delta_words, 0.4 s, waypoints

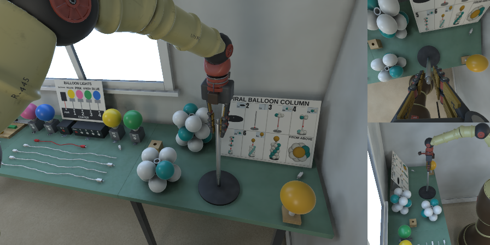R 70 489 599, 0 100 0, 91 0 -41, 26. Camera 822, -6 60 80, 99 10 0

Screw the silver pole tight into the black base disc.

R down 3 away 2 ccw 27
